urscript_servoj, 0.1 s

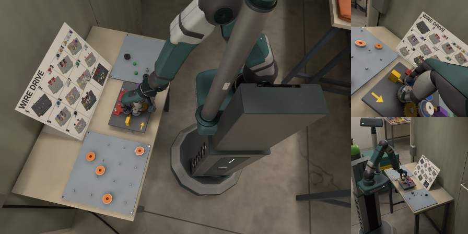R joints -91 30 131 -20 14, 27 468 956, -15 2 -99, 18 98 -1, 21, tips 13 19 125, 15 68 126, 6 44 74. Torso joints 728. Base. Camera -375 330 1827, 39 -5 -92, -2 -100 5
servoj([-1.5926, 0.5319, 2.2950, -0.3404, 0.2530])
rq_move(198)
set_thumb([0.013, 0.019, 0.125])
set_index([0.015, 0.068, 0.126])
set_middle([0.006, 0.044, 0.074])
set_torso([0.728])
set_base([0.000, 0.000, 0.0000])

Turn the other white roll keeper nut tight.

servoj([-1.6104, 0.5013, 2.3739, -0.3969, 0.2624])
rq_move(224)
set_thumb([0.018, 0.029, 0.125])
set_base([0.000, 0.000, 0.0004])
